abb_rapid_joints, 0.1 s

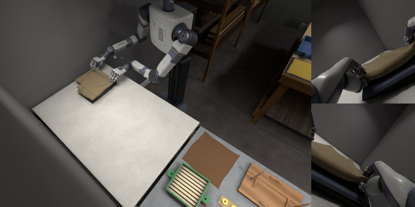R joints -8 31 4 93 94 -17 -65, 564 -352 59, 65 16 -75, 72 19 67, 5, tips 17 40 123, 21 60 125, 4 61 126, -12 57 122, -28 58 110. L joints 34 -9 -91 72 -44 -91 106, 502 -156 58, 68 0 -73, -72 -19 -67, 7, tips 16 -38 124, 22 -60 126, 4 -60 126, -13 -59 121, -28 -59 109. Torso joints 764. Base. Camera 792 897 1061, -35 -50 -80, -81 59 -2
T_ROB_R: MoveAbsJ [-8.2,30.6,3.6,93.2,94.1,-17.3,-65.5], vmax, fine, tool0;
T_ROB_R: g_MoveTo 5.4;
T_ROB_R: Set_thumb [16.6,40.1,122.9];
T_ROB_R: Set_index [20.9,60.2,125.4];
T_ROB_R: Set_middle [4.0,61.0,125.9];
T_ROB_R: Set_ring [-12.5,56.8,121.7];
T_ROB_R: Set_little [-27.8,58.3,109.6];
T_ROB_L: MoveAbsJ [34.4,-9.0,-91.2,72.0,-44.4,-90.9,106.0], vmax, fine, tool0;
T_ROB_L: g_MoveTo 6.9;
T_ROB_L: Set_thumb [16.1,-38.1,123.8];
T_ROB_L: Set_index [22.3,-60.2,126.0];
T_ROB_L: Set_middle [3.8,-59.8,125.7];
T_ROB_L: Set_ring [-12.5,-59.1,121.4];
T_ROB_L: Set_little [-27.8,-59.4,109.4];
Set_torso [764.3];
Set_base [0.0,0.0,0.0];

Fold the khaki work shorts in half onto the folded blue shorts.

T_ROB_R: MoveAbsJ [-8.5,30.8,3.7,93.6,94.0,-17.3,-65.1], vmax, fine, tool0;
T_ROB_R: g_MoveTo 19.2;
T_ROB_R: Set_thumb [14.5,27.4,124.5];
T_ROB_R: Set_index [20.9,64.7,125.5];
T_ROB_R: Set_middle [4.1,64.4,124.9];
T_ROB_R: Set_ring [-12.5,65.4,121.7];
T_ROB_R: Set_little [-27.2,64.6,109.0];
T_ROB_L: MoveAbsJ [34.3,-9.1,-91.1,72.4,-44.5,-91.2,105.7], vmax, fine, tool0;
T_ROB_L: g_MoveTo 18.8;
T_ROB_L: Set_thumb [14.7,-26.7,124.2];
T_ROB_L: Set_index [19.9,-63.4,125.0];
T_ROB_L: Set_middle [4.1,-63.9,124.9];
T_ROB_L: Set_ring [-12.5,-63.5,121.4];
T_ROB_L: Set_little [-27.8,-65.7,109.4];
Set_base [0.1,0.1,0.0];
